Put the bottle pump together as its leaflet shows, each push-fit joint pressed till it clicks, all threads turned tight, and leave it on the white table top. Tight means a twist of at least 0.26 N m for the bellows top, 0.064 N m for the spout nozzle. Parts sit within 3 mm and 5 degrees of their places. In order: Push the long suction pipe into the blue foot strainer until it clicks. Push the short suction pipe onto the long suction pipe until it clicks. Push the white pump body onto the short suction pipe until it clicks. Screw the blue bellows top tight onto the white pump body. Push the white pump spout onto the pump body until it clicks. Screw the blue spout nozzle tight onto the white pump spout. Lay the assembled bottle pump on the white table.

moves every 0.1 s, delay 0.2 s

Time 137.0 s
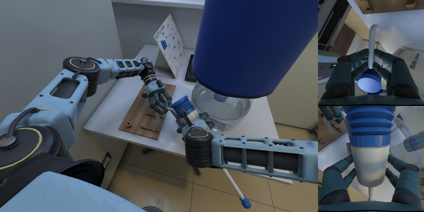C548 R532616329518564574581447526063t519459631i519539631m481538631r481460631e586551258 L504620351544547424566540563004t518511629i519490630m481489631r481509630e442564333 E535548

L490486502
L490485498
L490485495t500473484m500543463
L490485493
L490486493
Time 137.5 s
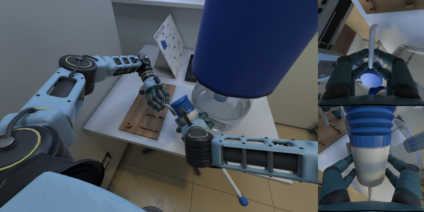C548 R531615329517564575582448525063t519459631i519539631m481538631r481460631e586551258 L501616353544547424566540563004t518511629i519490630m481489631r481510630e439562333 E535548

L491487493
L494490495
hold
hold
hold
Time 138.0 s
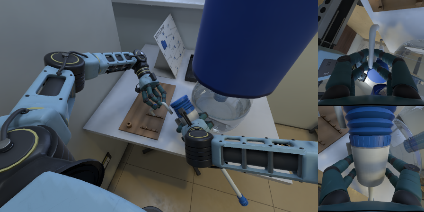C548 R531615329517564575582448525063t519459631i519539631m481538631r481460631e586551258 L497611351544547424566540563004t518511629i519490630m481489630r481510630e433559332 E535548

hold
L504504500498502500500
L508510502496505501500
L512515503494507501500
Rt499536492i501448477m501449477r501552477 L513516504494507501500
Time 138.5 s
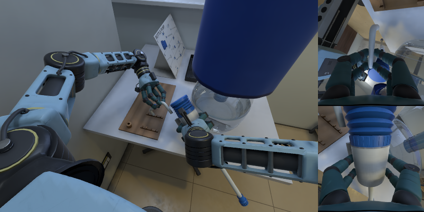C548 R531615329517564575582448525063t519459631i519539631m481538631r481460631e586551258 L498611351544546423567541562004t518511629i519490630m481489630r481510630e434559332 E535548

L511514503495506501500
L509510501496505501500
L506507498
L505504496
L504503494
